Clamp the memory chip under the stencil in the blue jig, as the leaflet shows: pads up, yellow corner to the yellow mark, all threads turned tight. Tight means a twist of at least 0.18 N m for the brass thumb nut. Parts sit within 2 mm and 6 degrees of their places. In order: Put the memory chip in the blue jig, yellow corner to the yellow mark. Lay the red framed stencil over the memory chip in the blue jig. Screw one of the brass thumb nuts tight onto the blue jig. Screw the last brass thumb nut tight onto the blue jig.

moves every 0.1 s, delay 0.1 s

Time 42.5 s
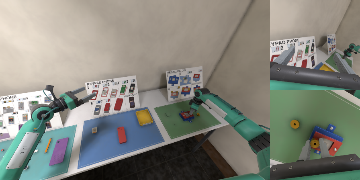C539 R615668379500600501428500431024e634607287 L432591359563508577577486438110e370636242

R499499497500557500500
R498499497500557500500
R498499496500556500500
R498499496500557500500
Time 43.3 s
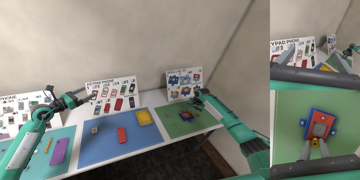C539 R615668379501600501438500579024e629616286 L432591359563508577577486438110e370636242

R497500497500556501500
R496500497500557501500
R496500497500557501500
R496500497500557501500
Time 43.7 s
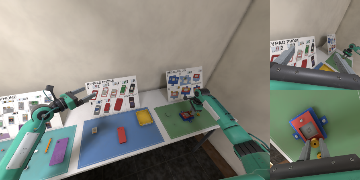C539 R616668379501600500517499599024e625621286 L432591359563508577577487438110e370636242

R496500497500556500500
R496500497500552500500e485513503
R496500497500534501500
R496500498500513501500
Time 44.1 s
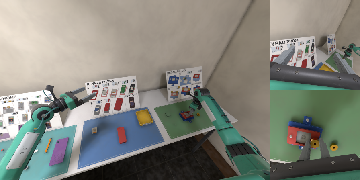C539 R616668379501600500581499559024e618627286 L432591359563508577577486438110e370635242

hold
hold
R499498499500500500500
hold
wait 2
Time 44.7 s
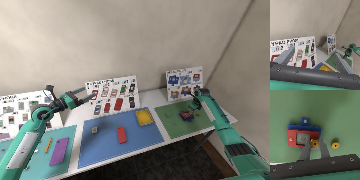C539 R616668379501600500584499554024e618628287 L432591359563508577577486438110e370636242

R499499499500500500500
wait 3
R499499499500499500510
R498499498500496500507
R497499498500490500500
R498499498500472501500
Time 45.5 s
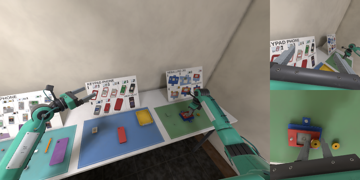C539 R615668379501600500582499557031e618627287 L432591359563508577577486438110e370636242

R500499499500454501500
R500499499500445500500
R500499499500443500500
R500498499500444500500
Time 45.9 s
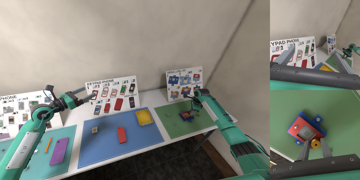C539 R615668379500600500529500596031e622624286 L432591359563508577577486438110e370636242

R500498499500443500500e513484502
R500498499500443500500
R500498499500444500500
R500499499499443500500
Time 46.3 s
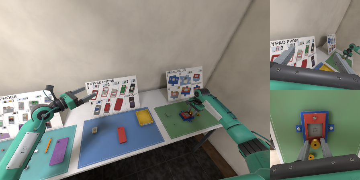C539 R615668379500600500449500586031e628617286 L432591359563508577577486438110e370636242

R500499499499443500500
R500499499500443500500
R499498499500443500500
R500498499500443500500
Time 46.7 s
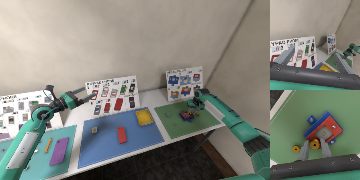C539 R615668379500600500402500520031e631612287 L432591359563508577577486438110e370636242

R500498499499443500500
R500499499499443500500
R499498499500443500500
R500499499500443500500
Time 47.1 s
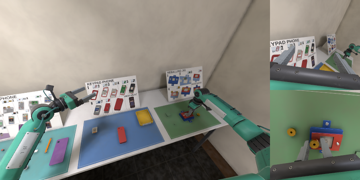C539 R615668379500600500419500441031e634608287 L432591359563508577577486438110e370636242

R499499499500443500500
R500498499500444500500
R500498499500444500500
R500499499500444500500
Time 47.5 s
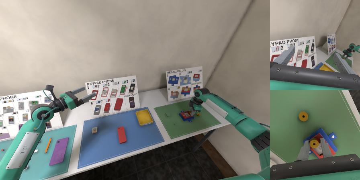C539 R615668379500600500489500401031e635605288 L432591359563508577577486438110e370636242

R499499499500442500500
R499498499500443500500
R500498499500444499500
R500498499500443500500
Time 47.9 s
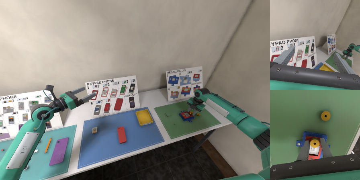C539 R615668379500600500567500426031e637602288 L432591359563508577577486438110e370636242

R499499499499446500500
R500499499500467500500
R499499500500488500500
R499499499
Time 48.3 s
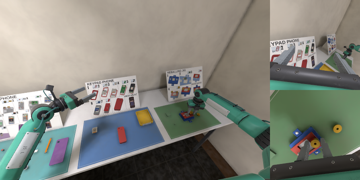C539 R615668379500600500597500478031e637600289 L432591359563508577577486438110e370636242

hold
R500498499501501500490
R500499499501503500500
R500499498500509500500
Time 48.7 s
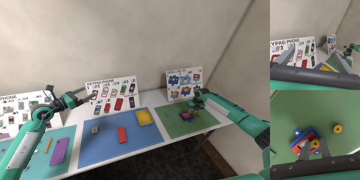C539 R615668379500600500597500477024e637600289 L432591359563508577577486438110e370636242

R499499499500527500500e498500503
R499499499500546500500
R499499499500555500496
R499499499501556500500
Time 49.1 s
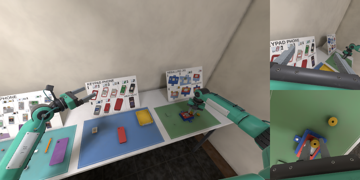C539 R615668379500600500576500435024e637600289 L432591359563508577577487438110e370636242

R499499498501556500500
R499499498500557500500
R499499498500557500500
R499499498500557500500
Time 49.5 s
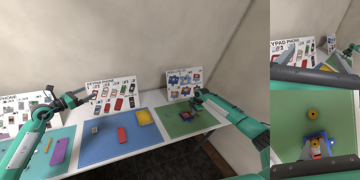C539 R615668379500600500503500400024e636603288 L432591359563508577577486438110e370636242

R499499498500557500500
R499499498501557500500
R499499497501557500500
R499499497501557500500
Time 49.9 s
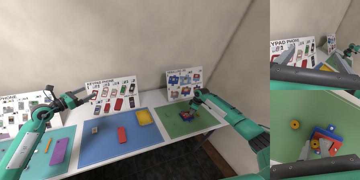C539 R615668379501600500428501430024e634607287 L432591359563508577577486438110e370636242

R498499497500557501500e495508501
R498499497500557501500
R498499497500557501500
R498499497500556500500
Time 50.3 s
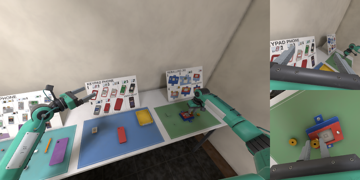C539 R615668379500600501400500507024e633610287 L432591359563508577577486438110e370635242

R498499497500556500500
R497499497500557501500
R497500497500558501500
R497500497500556501500
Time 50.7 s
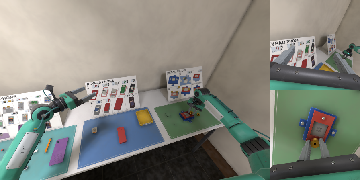C539 R615668379501600501438500579024e629615286 L432591359563508577577487438110e370635242

R497500497500556501500e489512501
R497500497500557501500
R497500497500557500500
R497500497500557500500
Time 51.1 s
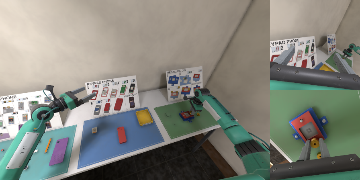C539 R616668379500600500516499599024e625620286 L432591359563508577577487438110e370635242

R497500497500557501500
R497500497500552501500
R497500497500534500500
hold
